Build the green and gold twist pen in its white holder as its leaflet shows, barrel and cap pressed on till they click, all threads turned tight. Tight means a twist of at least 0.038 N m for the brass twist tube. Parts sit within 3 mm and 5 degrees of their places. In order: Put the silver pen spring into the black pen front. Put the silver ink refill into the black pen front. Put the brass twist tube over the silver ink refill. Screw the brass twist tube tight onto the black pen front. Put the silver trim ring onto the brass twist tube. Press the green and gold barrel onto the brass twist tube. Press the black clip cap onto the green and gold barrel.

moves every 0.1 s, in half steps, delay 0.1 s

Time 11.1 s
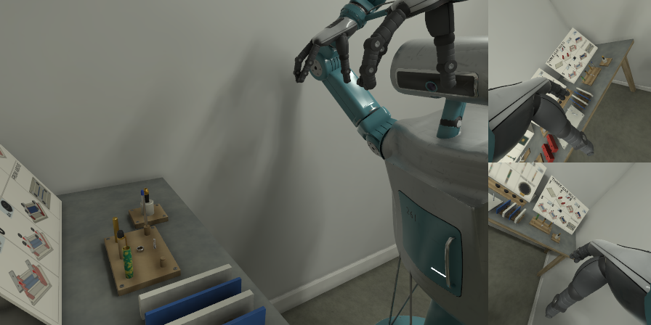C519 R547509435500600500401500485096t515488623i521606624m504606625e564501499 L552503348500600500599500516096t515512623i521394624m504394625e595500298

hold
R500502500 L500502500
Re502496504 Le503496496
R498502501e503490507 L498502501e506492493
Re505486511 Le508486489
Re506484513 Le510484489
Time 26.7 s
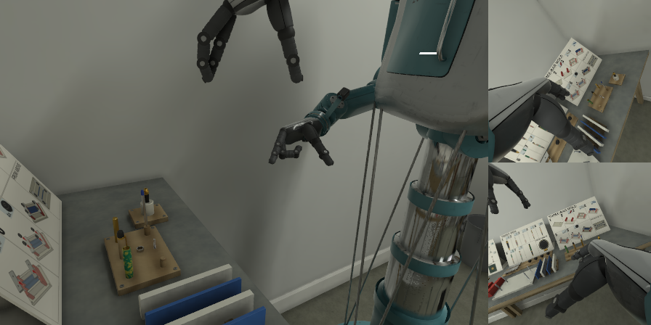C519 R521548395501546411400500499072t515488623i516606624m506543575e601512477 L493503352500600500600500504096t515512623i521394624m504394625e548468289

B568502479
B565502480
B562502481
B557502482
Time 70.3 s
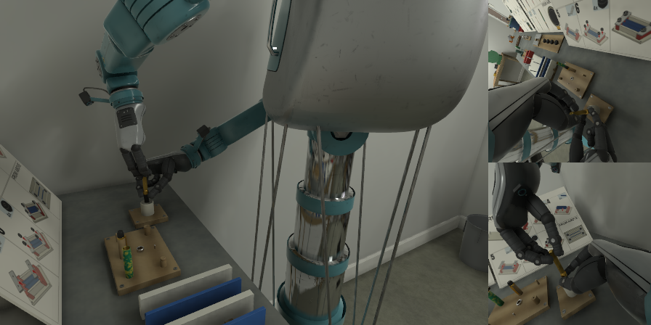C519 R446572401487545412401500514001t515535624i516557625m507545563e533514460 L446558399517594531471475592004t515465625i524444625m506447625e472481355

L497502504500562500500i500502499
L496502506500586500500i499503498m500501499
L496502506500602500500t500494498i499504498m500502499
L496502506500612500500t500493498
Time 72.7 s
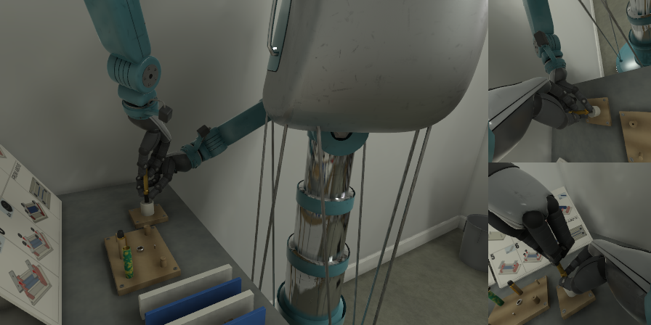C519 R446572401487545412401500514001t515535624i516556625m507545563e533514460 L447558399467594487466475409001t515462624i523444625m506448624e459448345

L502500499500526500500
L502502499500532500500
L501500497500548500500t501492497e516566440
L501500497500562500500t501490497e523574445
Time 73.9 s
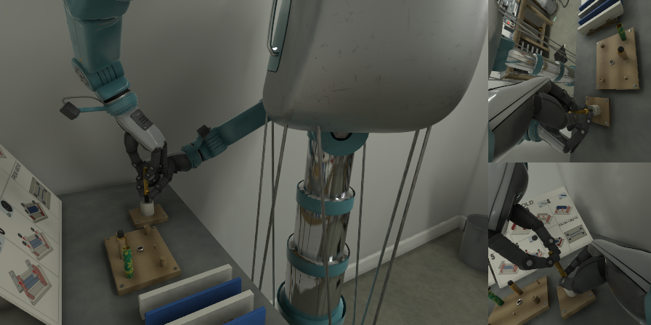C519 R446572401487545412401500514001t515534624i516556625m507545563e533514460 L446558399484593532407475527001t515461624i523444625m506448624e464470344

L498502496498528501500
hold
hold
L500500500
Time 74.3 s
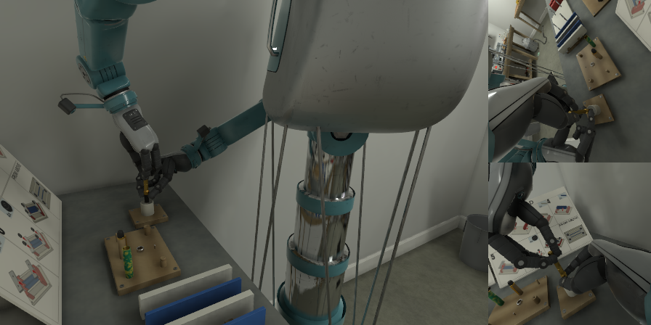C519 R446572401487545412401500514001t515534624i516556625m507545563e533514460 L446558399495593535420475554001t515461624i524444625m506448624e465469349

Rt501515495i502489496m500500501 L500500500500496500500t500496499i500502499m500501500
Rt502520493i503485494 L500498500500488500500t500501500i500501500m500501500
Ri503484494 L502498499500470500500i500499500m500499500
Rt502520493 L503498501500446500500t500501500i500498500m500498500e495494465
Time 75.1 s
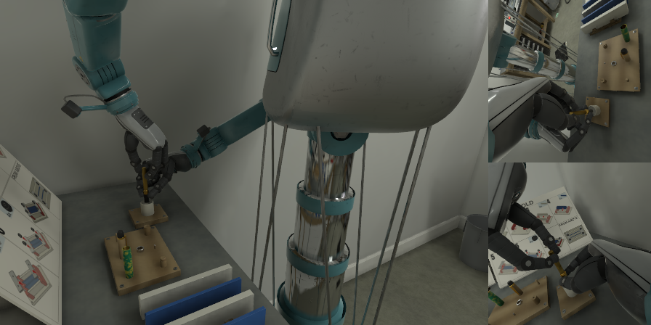C519 R446572401487545412401500514000t515535624i516556625m507545563e533514460 L446558399474593524403475494009t515466625i524440625m507444624e464468336

L503498507502394499500e496480458
L503498507502408499500t500501500
L501498506502418499500m500499500
L500500504501422497500e500494487
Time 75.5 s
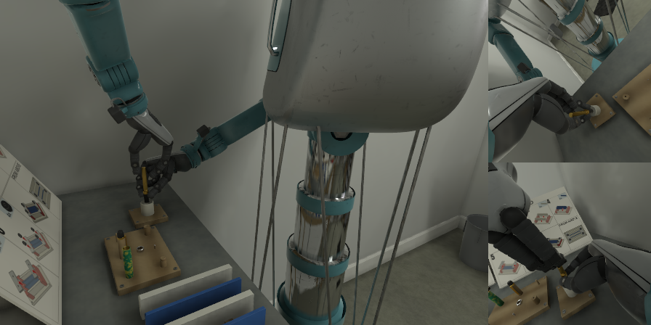C519 R446572401487545412401500514000t515536624i516556625m507545563e533514460 L447558399464593501432474432017t515470624i524438625m507438625e463464330

L500500504501424497500m500499500e508514483
L500500504499426498500
L498500505500420500500
L495500504500408500500
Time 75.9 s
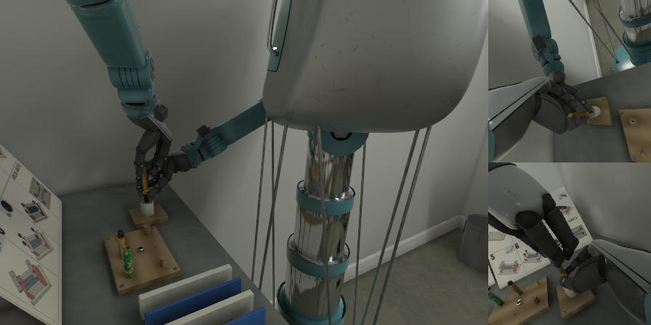C519 R446572401487545412401500514000t515536624i516556625m507545563e533514460 L447558399469594482476474406017t515469624i524438625m507437625e465468327

L493500503500396500500
L493500503500390500500
L491500504498386501500
L492500502498386501500e523546544
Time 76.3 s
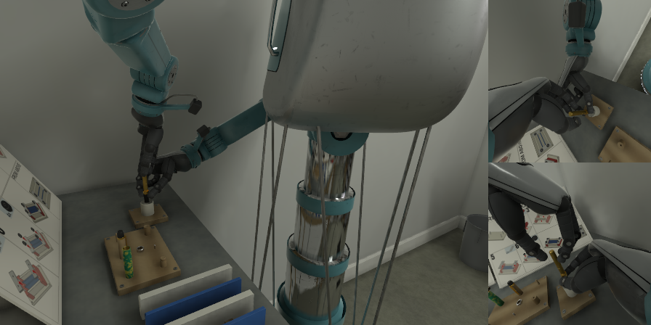C519 R446572401487545412401500514000t515536624i516556625m507545563e533514460 L447558399486594468537475411017t515469624i524438625m507437625e470477327

L493502499498386501500e520538552
L492502497498386501500
L494502496498386501500
L496500495498386501500e520522561
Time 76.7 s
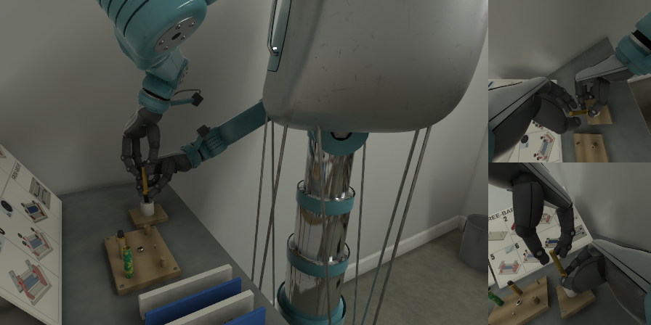C519 R446572401487545412401500514000t515536624i516556625m507545563e533514460 L446558400514594468591475466017t515469624i524438625m507437625e474486337

L497500495498386501500
L497500495497386499500
L499502494499386498500
L501502493499386498500e501492546
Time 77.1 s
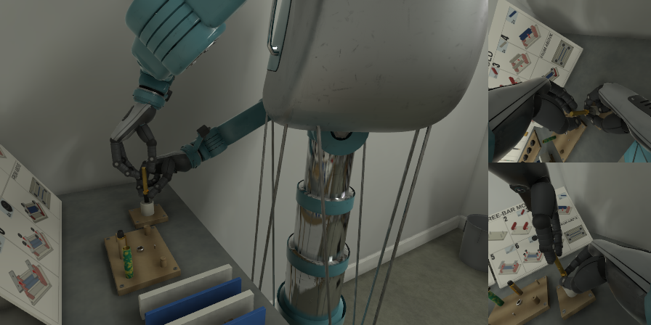C519 R446572401487545412401500514000t515536624i516556625m507545563e533514460 L445558399534593492582475552017t515469624i524438625m507437625e480491352

L503502492497386499500e484470532
L501498493498388501500e473462522
L503498492498388501500e475466507
L504498494500386500500e473470495
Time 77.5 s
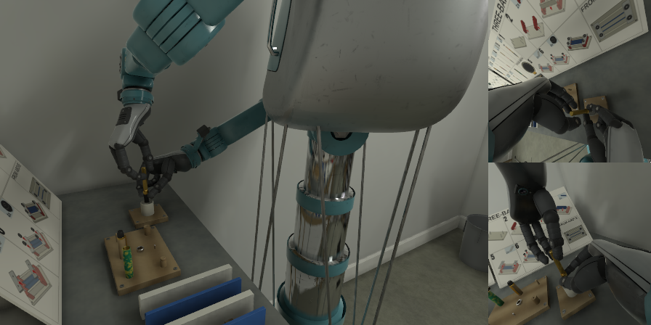C519 R446572401487545412401500514000t515536624i516556625m507545563e533514460 L446558399532593516527475593017t515469624i524438625m507437625e477486357

L503498496500402500500
L501500497499444498500e492492493
hold
hold
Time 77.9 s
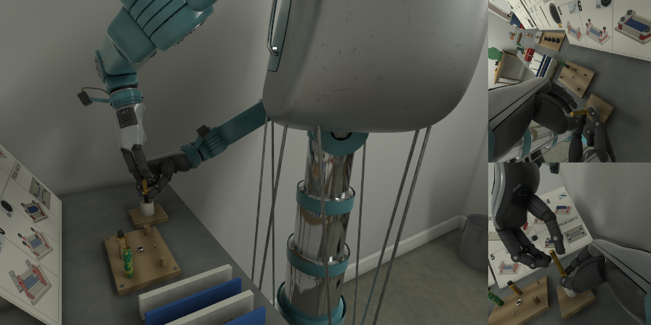C519 R446572401487545412401500514000t515536624i516556625m507545563e533514460 L446558398515594532465475590017t515469624i524438625m507437625e473482355

hold
L500498500500504500500i500502500m500501500
Lt500496500i500505500m500504500
L500500500500504500500i500505500
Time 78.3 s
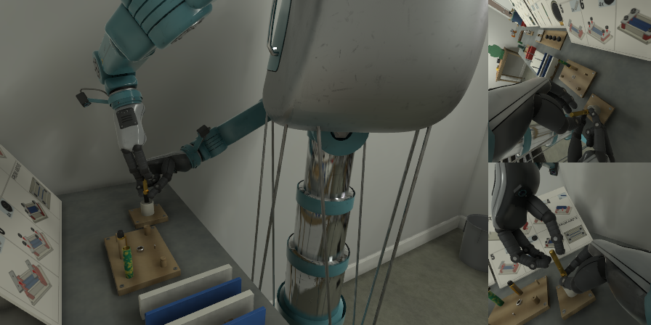C519 R446572401487545412401500514000t515536624i516556625m507545563e533514460 L446558399516593532466475591016t515469624i524439625m507438625e473482355

L498502501500506500500i500505500m500505500
L498500501500506500500t500496500i500505500m500505500
L500500500500506500500i500505500m500505500
L500500500500506500500t500501500m500505500e495492498
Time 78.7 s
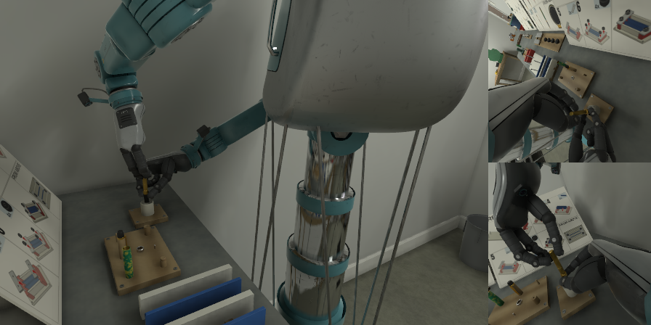C519 R446572401487545412401500514000t515536624i516556625m507545563e533514460 L446558399517593531469475592006t515465624i524444626m507444625e473482356

L500500500500512500500i499500499m500505500e493490499
L498500501501534502500t501496499i499503499m500500499
L497500504501562502500t501490498i499504499m500501499
L495500504500586500500t501489497i499505498m499501498
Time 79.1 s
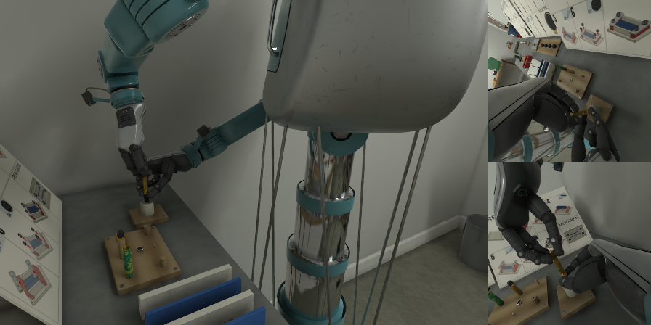C519 R446572401487545412401500514000t515536624i516556625m507545563e533514460 L446558399520594529480475595005t515466624i524445626m507448625e472481356

L496500506500604500500t500493498i499505498
L497500508500612500500t500493498m500503498
L499500507500614500500t500492498i499506499
L502500508500612500500i498506498m500503499e483480473
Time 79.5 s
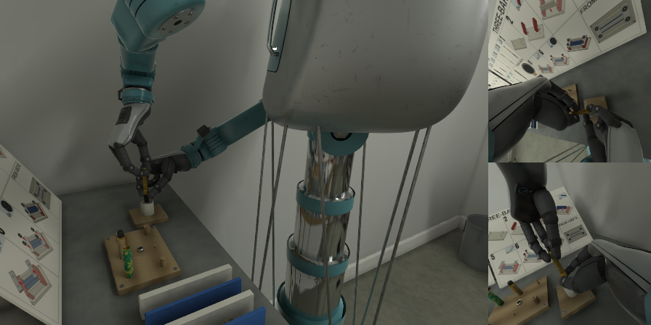C519 R446572401487545412401500514000t515536624i516556625m507545563e533514460 L446558399535594505555475580001t515463624i524446626m506447624e470478355

L502500508502612499500t500491497i498507498e480474467
L503500507502612499500m499504499e480474463
L504500505500614500500e481472458
L506500504500614500500
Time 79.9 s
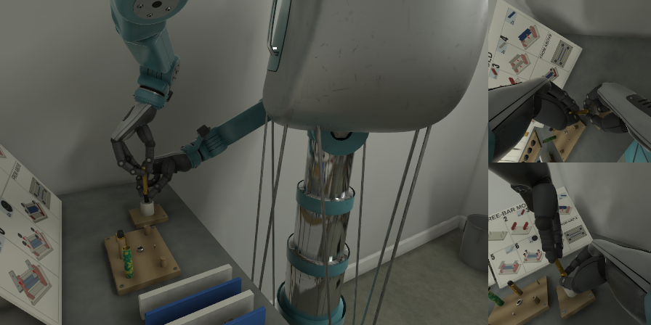C519 R446572401487545412401500514000t515536624i516556625m507545563e533514460 L446558400528594478596475515000t515462624i524447626m506448625e466473347

L506500504502612499500e482468457
L507500501502612499500e488476450
L506500499502612499500t501491497i498506498e495488443
L508500498500612500500
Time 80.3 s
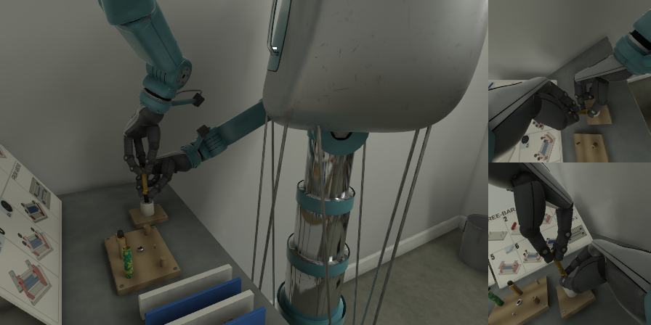C519 R446572401487545412401500514000t515536624i516556625m507545563e533514460 L446558400503593464576475440000t515462624i524448626m505448625e464468337

L506500499500612500500
L505500497502614499500e480440494
L505500496502608499500
L503500496502578499500
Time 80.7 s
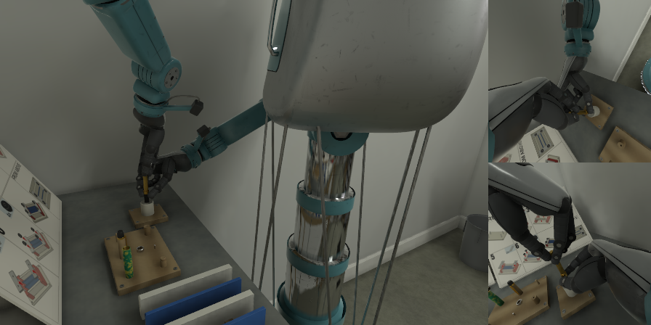C519 R446572401487545412401500514000t515535624i516556625m507545563e533514460 L447558399476593474508475404000t515462624i524449626m505448625e460458335

L500500500500544500500
L500500500499528498500t501492498m501503498
L500500500499526498500t501494499i499504499m501502499
L500500500500526500500e497472537
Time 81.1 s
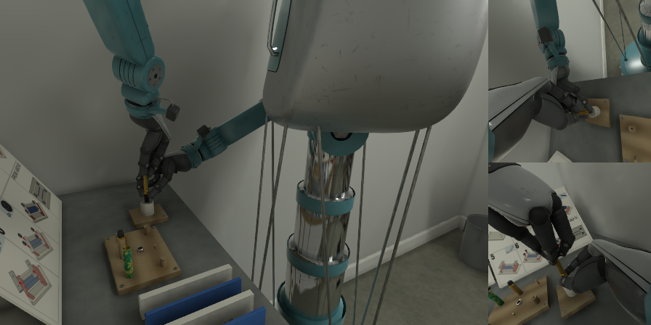C519 R446572401487545412401500514000t515535624i516556625m507545563e533514460 L447558399469594483475475406000t515462624i524449626m506448625e459449343

L499500498500526500500i499504498e500488520
L501500497500524500500
L499500498500526500500
L502500499500532500500
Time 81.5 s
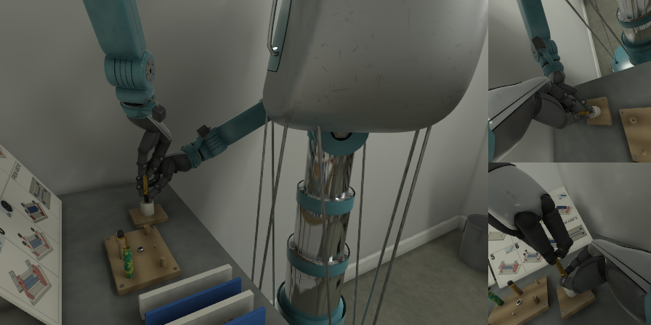C519 R446572401487545412401500514000t515535624i516556625m507545563e533514460 L447558399466593489459475412000t516462625i524449625m506447625e459449342

L501500497500548500500e514566436
L500500496501562502500t500491497m500504498e522574443
L499500494501570502500t500490497e524572462
L497500493501584502500t500490496i499504498
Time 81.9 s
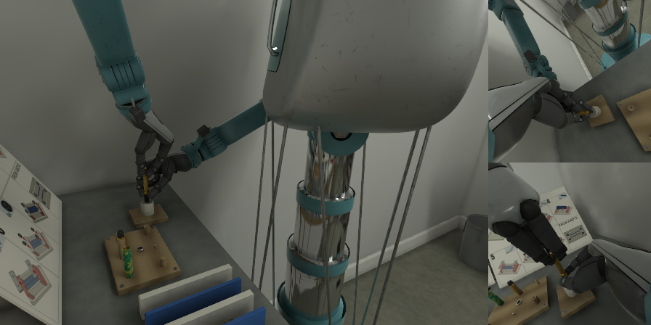C519 R446572401487545412401500514000t515535624i516556625m507545563e533514460 L447558399465594502430475433000t516462625i524449625m507447625e463463331

L497502493500602500500
L496502495500612500500i498505498m499504498
L496502497501614502500
L495500498501614502500
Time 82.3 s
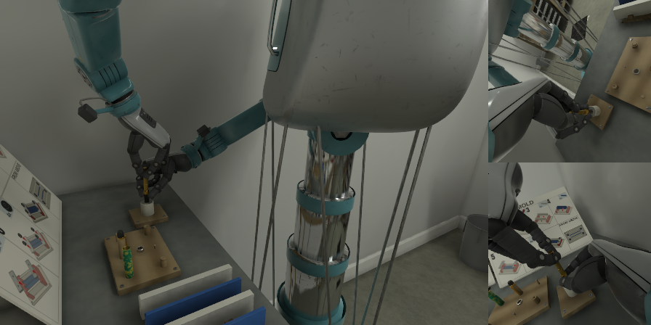C519 R446572401487545412401500514000t515535624i516556625m507545563e533514460 L446558399473594522404476486000t516461624i524448625m506447625e464468336

L494500496499610503500e501496574
L496500500499574503500
L496500502499532503500
hold
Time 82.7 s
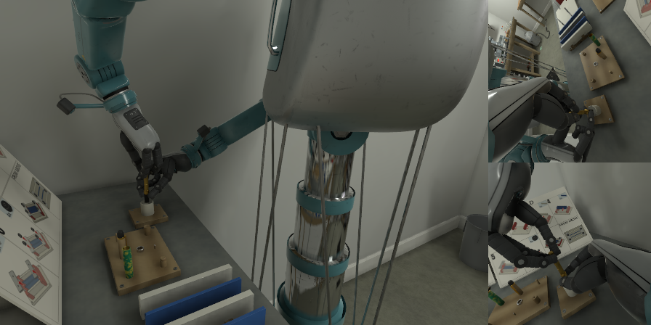C519 R446572401487545412401500514000t515535624i516556625m507545563e533514460 L446558399494593535419475553000t516462624i524448625m506447625e465469349

hold
hold
L500500500500492500500t500495499i499503499m500502499
L502500499500482500500t500499500i500501500m500501500
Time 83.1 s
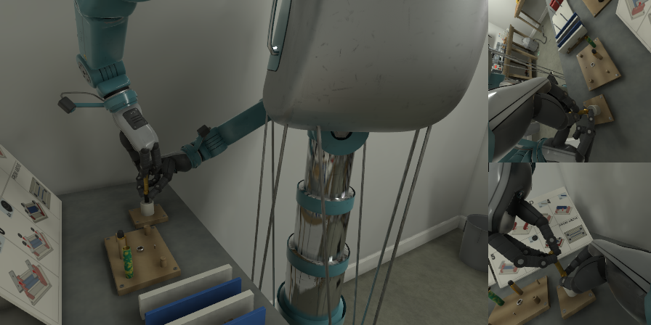C519 R446572401487545412401500514000t515535624i516556625m507545563e533514460 L446558399494593535420475554000t516462624i524448625m506447625e465469349

L502500499500458500500t500501500i500499500m500499500
Rt502520492i503485494 L503500501500434500500t500501500i500498500m500498500
L505500502500410500500t500502500i500497500m500497500e495496443
L506500504500396500500i500497500m500497500
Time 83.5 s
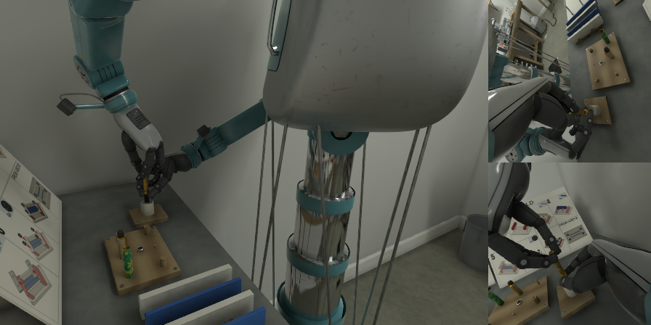C519 R446572401487545412401500514000t515535624i517556625m507545563e533514460 L446558399482593531406475522003t515464625i524447625m506446625e464469341

L504498505500388500500t500506499i500489500m500492500
L503498505501388497500t500507499i500491500e498484448
L501500506501400497500t500505500i500494500
L501500506502414499500t500501500i500499500
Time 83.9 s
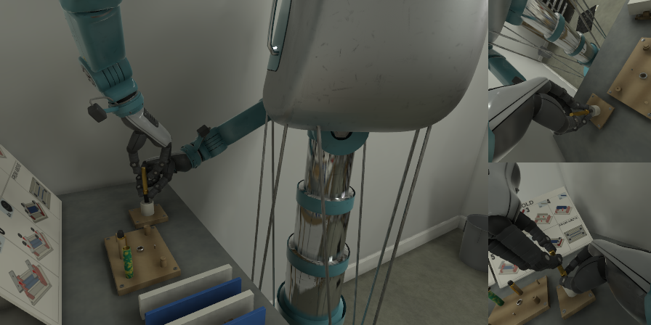C519 R446572401487545412401500514000t515536624i517557625m507545562e533514460 L447558399465593509418475449018t515470624i524437625m506438625e464466331

L503500505500420500500t500498501e495482489
L500500504499424498500m501500500e502500486
L500500504501426497500
L500500504500424500500
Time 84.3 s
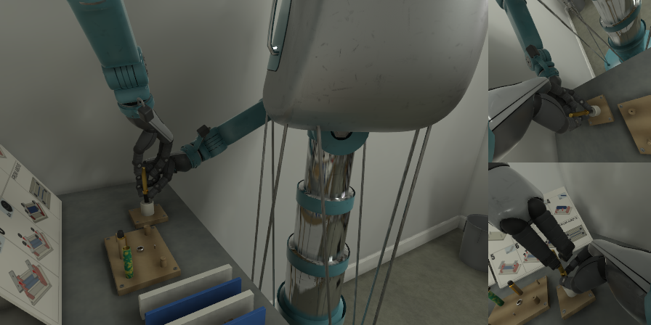C519 R446572401487545412401500514000t515536624i517557625m507545562e533514460 L447558399466593489458474413018t515470625i524437625m506437625e464465328

L495500504500414500500
L494500505500402500500
L493500503500392500500
L493500503501388502500
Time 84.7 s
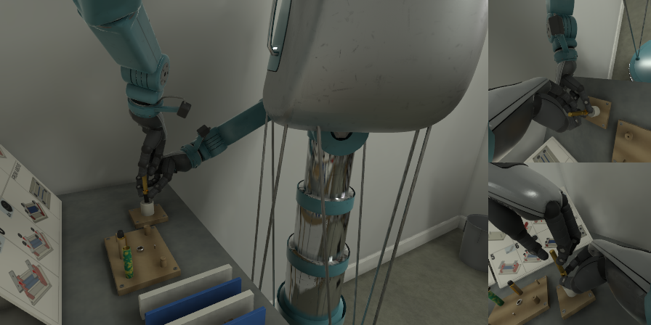C519 R446572401487545412401500514000t515536624i517557625m507545562e533514460 L447558399480594471518474405017t515469625i524437625m507437625e469475327

L492500502501386502500
L492500502498386501500e523542549
Rt503519493 L491502500497386499500e518534558
L493502499498386501500e518530562
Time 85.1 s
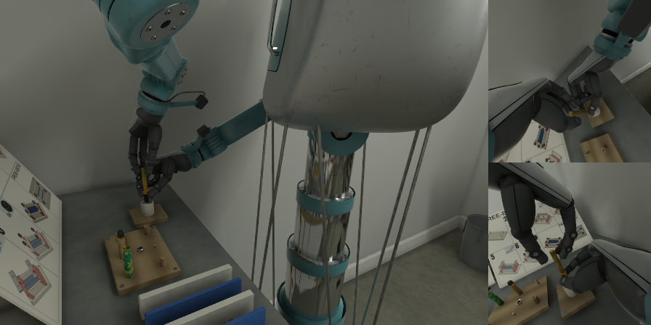C519 R446572401487545412401500514000t515536624i517557625m507545562e533514460 L446558399503594465576475440017t515469625i524437625m507437625e473483332

L496502495498384501500
L496500495498386501500
L497500493499386498500
L498500492499386498500e515508557
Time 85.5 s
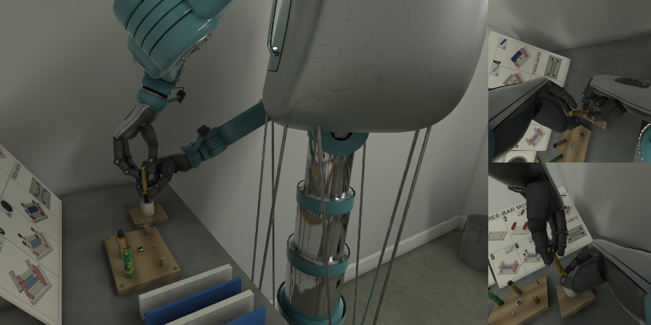C519 R446572401487545412401500514000t516536624i517557625m507545562e533514460 L445558399530594482594475525017t515469625i524437625m507437625e478490348

L501502493497386499500e507496554
L502502495498388501500e493482543
L502500495498388501500e480470529
L501498493500388500500e474464514
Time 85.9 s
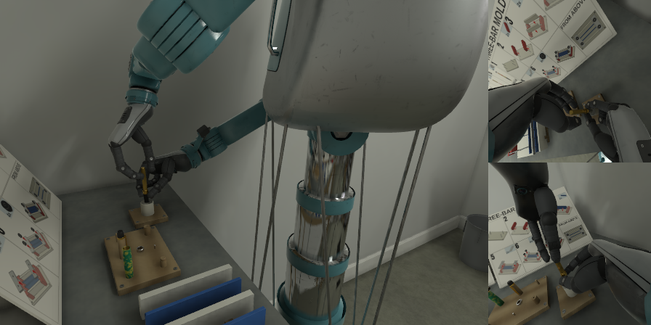C519 R446572401487545412401500514000t516536624i517557625m507545562e533514460 L446558399534593510546475585017t515469625i524437625m507437625e477487356

L503498492499386498500e475466503
L504498494499390498500e478474490
L503500496500422500500
L499500498500466500500
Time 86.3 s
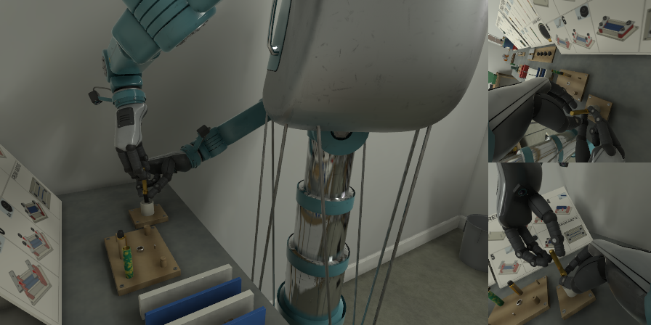C519 R446572401487545412401500514000t516536624i517557625m507545562e533514460 L446558399518593531472475593017t515469625i524437625m507437625e473482355

L500500500
hold
hold
L500500500500502500500t500494500i500505500m500504500
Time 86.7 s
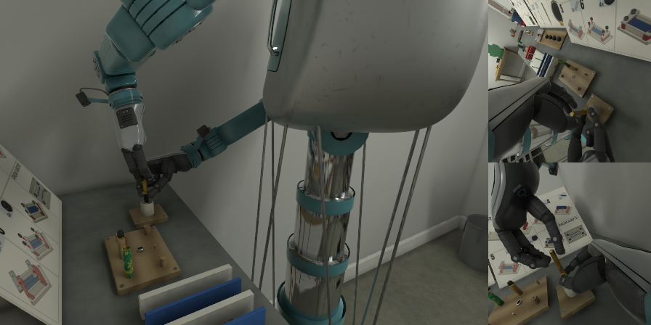C519 R446572401487545412401500514000t516536624i517557625m507545562e533514460 L446558399515593532465475590017t515469625i524437625m507437625e473483355

L500500500500504500500m500505500
L500500500500506500500t500494500i500506500m500505500
L498500501500506500500t500494500i500506500m500505500
L498500501500504500500t500499499i500506500m500505500
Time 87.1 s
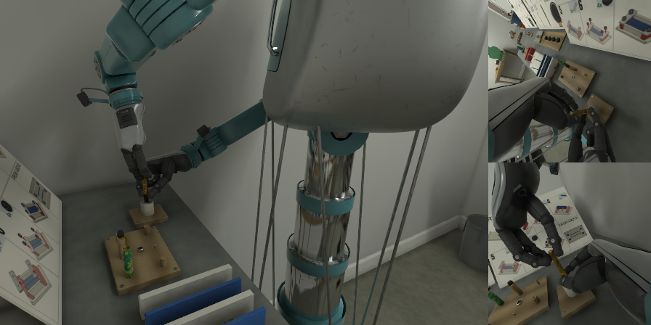C519 R446572401487545412401500514000t516536624i517557625m507545562e533514460 L446558399516593532468475591007t515464625i524442626m507442625e473482355

L500500500500504500500i499501499m500505500e494490501
L500500500500508500500t500494499i499503499m500501500e491488500
L498500501500514500500t501489498i499504499m499501499e493490503
L499500503500534500500t501486496i499507498m499502498
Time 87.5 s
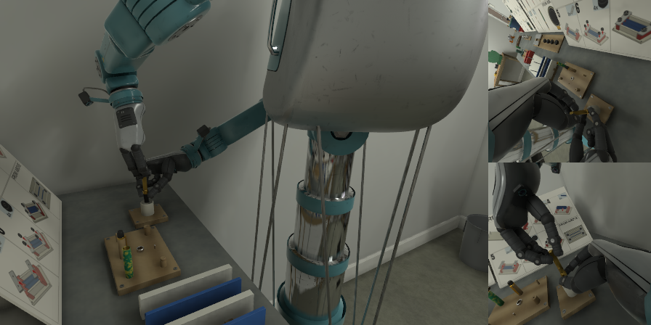C519 R446572401487545412401500514000t516536624i517557625m507545562e533514460 L446558398518593531472475593003t515463625i524444626m507447625e472481356

L497500504500560500500t501486496i498508497m499503498
L497502504500586500500t501487496m500503498
L496500506500604500500
L496500506501612502500
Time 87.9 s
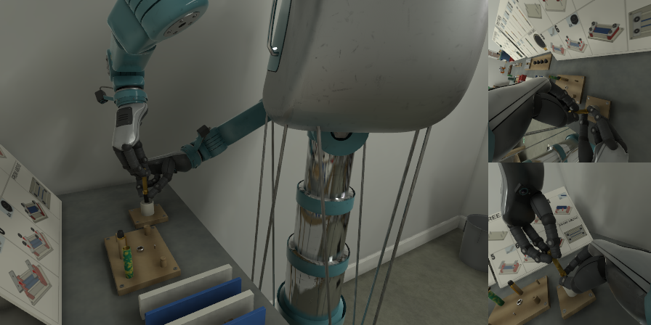C519 R446572401487545412401500514000t516536624i517557625m507545562e533514460 L446558399528593522509475596000t515460625i524445626m506447624e472480357

L499500507501614502500
L501500506500612500500e482480471
L502500508500612500500
L503500507502612499500
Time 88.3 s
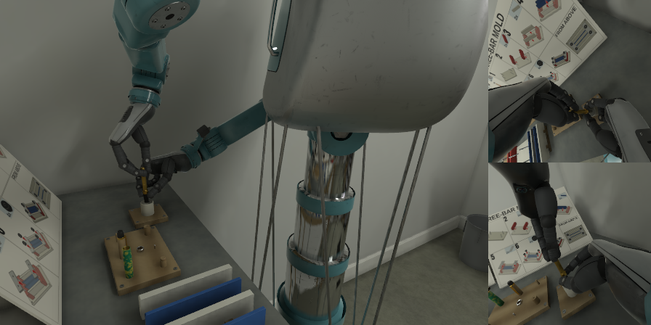C519 R446572401487545412401500514000t516536624i517557625m507545562e533514460 L446558399534594491582476552000t515459625i524445626m506447624e468476351

L504500505502614499500e480472461
L504500505500614500500
L506500504500612500500
L508500503501612497500
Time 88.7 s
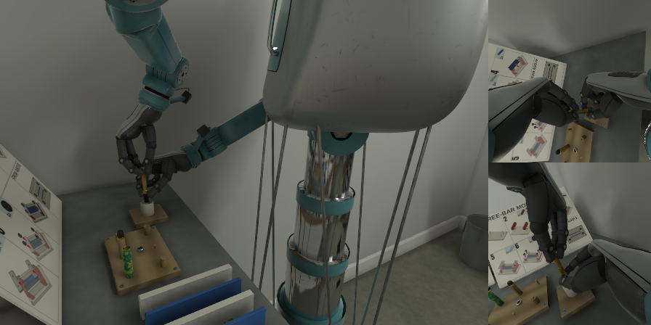C519 R446572401487545412401500514000t516536624i517557625m507545562e533514460 L446558400516594469594476475000t515460625i524445626m506447624e465470343

L507500501501612497500e494486445
L506500499500612500500
L506500499501614502500
L508500498500614500500e480438496
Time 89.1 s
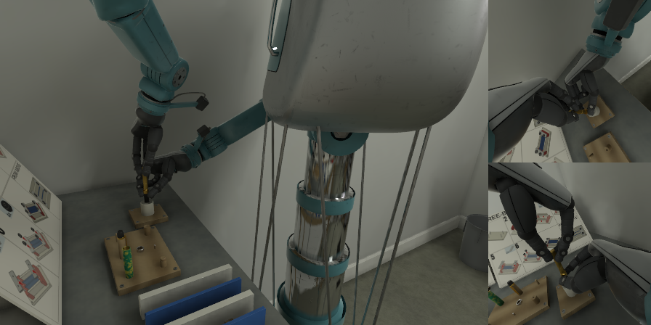C519 R446572401487545412401500514000t516536624i517557625m507545562e533514460 L446558399492593465555475420000t515459625i524445626m506447624e464467335

L508500498501608497500e476422524
L504500498501578497500e481434540
Rt504519492 L502500499502546499500
L502500499500530500500t501489496m500503499
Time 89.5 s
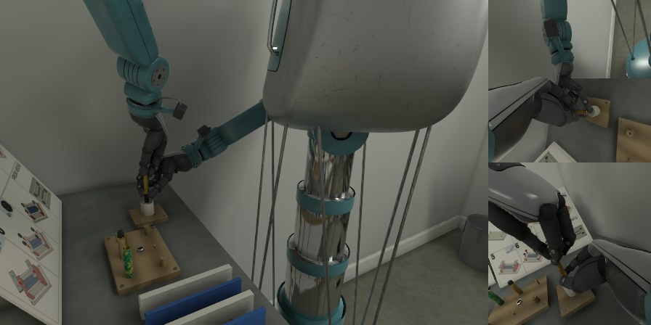C519 R446572401487545412401500514000t516536624i518556625m507545562e533514460 L447558399470593480484475404000t515460625i524445626m506447624e459452339

L502500499500526500500t502488496
L503500501499524498500e497474537
L502500499500524500500t501491497i499505498m500502499e499486521
L502500499500526500500t501490497e500502500
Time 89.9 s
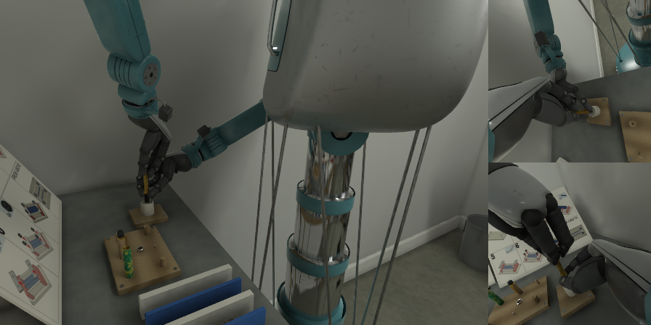C519 R446572401487545412401500514000t517536624i518556625m507545562e533514460 L447558399468594486467475409000t515460625i524445626m506447625e458447345

L500500500500526500500t501489496i498506498m500503498
L502500499500532500500
L501500497500548500500t501490497i498505499m500502499e514568436
L501500497500562500500t501489496i499506498e523578441
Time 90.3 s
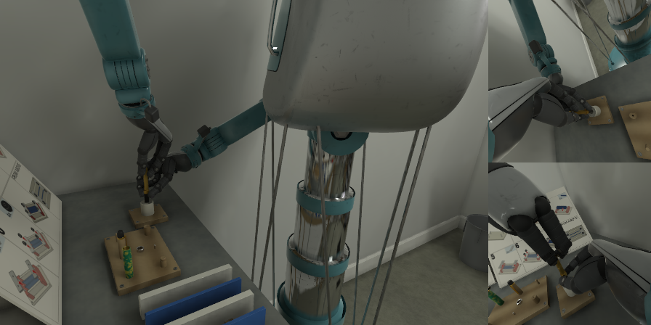C519 R446572401487545412401500514000t517536624i518556625m507545562e533514460 L447558399465593494448475418000t515460625i524445626m506447624e460456336

L500500496500570500500t501488496m500503499e524572462
L498500492501584502500t502487496i499507498
L497500493501602502500i498506498
L497502495500612500500
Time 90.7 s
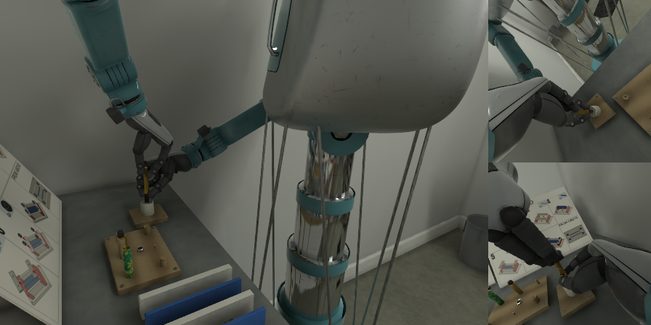C519 R447572401487545412401500514000t517536624i518556625m507545562e533514460 L447558399467593513413475458000t515460625i525445626m507447625e464467333

L496502495498614501500
L494502496499614503500e501504574
L494502496499610503500
L495500498498574501500
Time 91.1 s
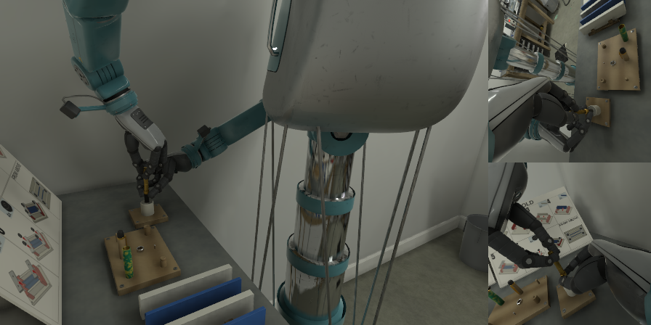C519 R447572401487545412401500514000t517536624i518556625m507545562e533514460 L446558399487593533409475534000t515460625i524445626m507447625e464469346

L497500499498532501500
hold
hold
Lt501489496i498506498
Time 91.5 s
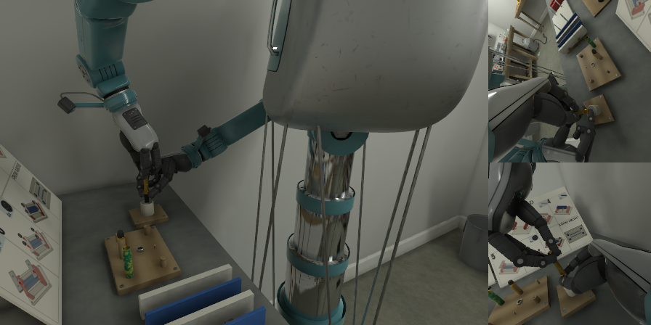C519 R446572401487545412401500514000t517536624i518556625m507545562e533514460 L446558398495593535420475554000t515460625i524445626m507447625e465469349

Lt501491497i499505498m500502499
L500500500500496500500t501492497i499504498m500501499
L500500500500490500500t500498499i499500499m500497500
L503500501500474500500t500506499i500494499m500493500
